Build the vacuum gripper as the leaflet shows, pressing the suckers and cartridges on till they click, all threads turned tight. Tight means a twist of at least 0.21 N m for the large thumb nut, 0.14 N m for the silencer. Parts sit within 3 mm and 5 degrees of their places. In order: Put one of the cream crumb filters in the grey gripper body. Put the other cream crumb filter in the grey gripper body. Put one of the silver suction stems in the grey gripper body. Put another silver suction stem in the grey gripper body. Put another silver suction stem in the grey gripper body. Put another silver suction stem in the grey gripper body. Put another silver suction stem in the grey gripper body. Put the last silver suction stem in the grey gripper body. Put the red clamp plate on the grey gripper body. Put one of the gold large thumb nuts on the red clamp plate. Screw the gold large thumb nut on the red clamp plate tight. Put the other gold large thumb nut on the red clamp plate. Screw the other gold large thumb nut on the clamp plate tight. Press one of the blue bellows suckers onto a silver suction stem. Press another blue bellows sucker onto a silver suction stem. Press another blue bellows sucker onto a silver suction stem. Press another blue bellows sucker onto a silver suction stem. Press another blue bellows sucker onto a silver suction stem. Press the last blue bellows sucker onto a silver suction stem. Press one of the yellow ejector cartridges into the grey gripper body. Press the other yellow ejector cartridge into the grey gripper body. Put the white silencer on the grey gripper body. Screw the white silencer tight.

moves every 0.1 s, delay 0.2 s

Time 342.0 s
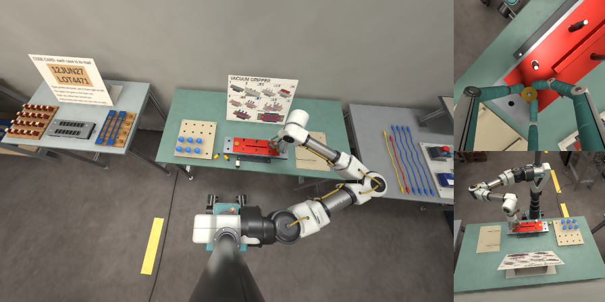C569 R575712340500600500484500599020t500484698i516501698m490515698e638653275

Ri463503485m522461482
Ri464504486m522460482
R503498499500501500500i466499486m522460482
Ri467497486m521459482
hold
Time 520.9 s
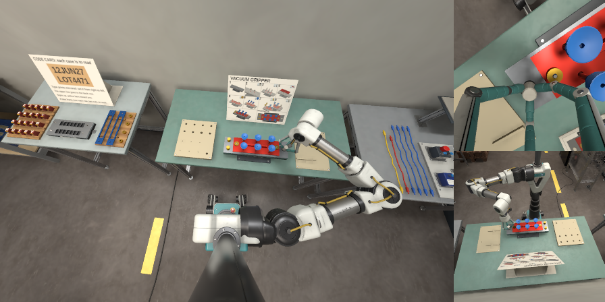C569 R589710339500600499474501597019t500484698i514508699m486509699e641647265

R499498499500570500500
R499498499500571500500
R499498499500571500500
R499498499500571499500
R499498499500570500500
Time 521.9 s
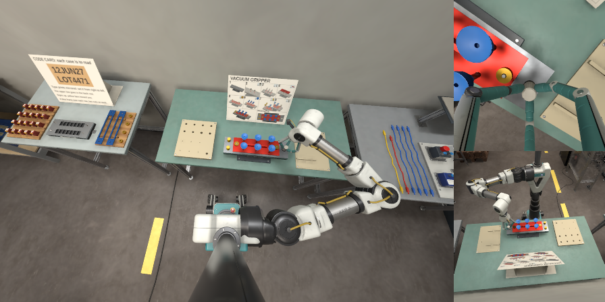C569 R589710339500600500599500488019t500484699i514508699m486509699e641649265

hold
R499498498500503500500
hold
hold
R499498499500499500500t500509497i488494496m511491496
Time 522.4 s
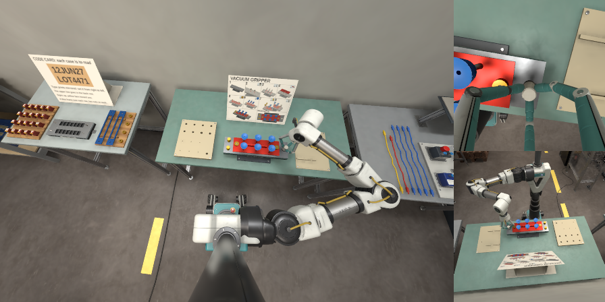C569 R589710339500600500590500456019t500484699i514508699m486509699e641649265

R499498499500497500500t500501500i500500501m500500501
R499498499500491500500t500499500i501501500m499500500
R499498499500482500500t500499500i501501500m499501500
R499499499500465500500t500498499i501501499m499501499
R499499499500448500500t500498500i502501500m498502500
R499499499500435500500t500497500i503501500
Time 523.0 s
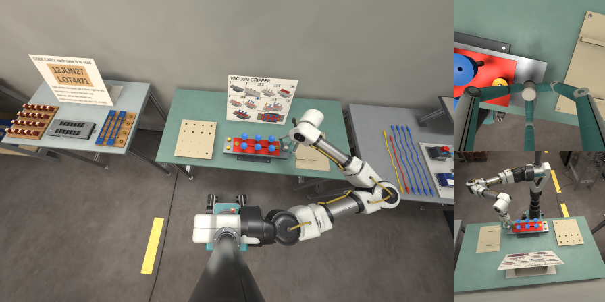C569 R589710339500600500593500463024t500482699i515509699m484509699e641649265

R498499499500429500500i503501500m498501500
R498498499500427500500t500498500i503501500m498501500
R499498499500427500500e502499496
R499498499500426500500m498500500
R499499499500426500500t500499500
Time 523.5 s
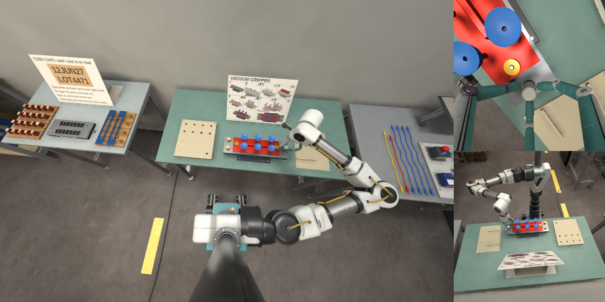C569 R589710339500600500590500544030t500478699i519511699m482511699e641650265

R499499499500426500500
R499499499500427500500
R499498499500427500500
R499498498500427500500e501499497
R499499499500426500500
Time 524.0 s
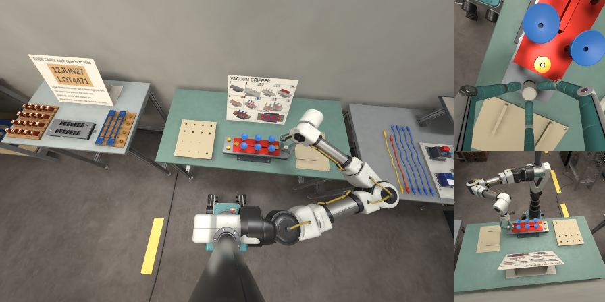C569 R589710339500600500508500600033t500477699i520511699m480511699e641650265

R499499499500426500500
R499499499500426500500
R499498499500427500500
R498498499500427500500
R498498499500427500500e501499498
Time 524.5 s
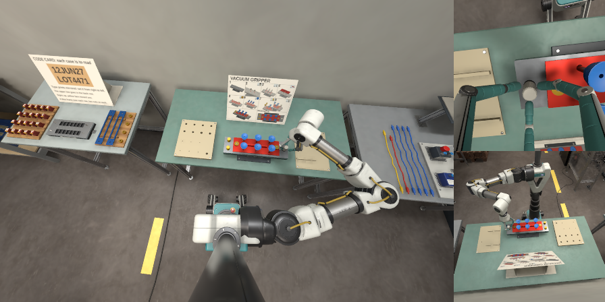C569 R589710339500600500419500559033t500477699i520511699m480511699e641650265

R498499499500426500500
R499499499500426500500
R499499499500426500500
R499499499500427500500
R499498499501427500500
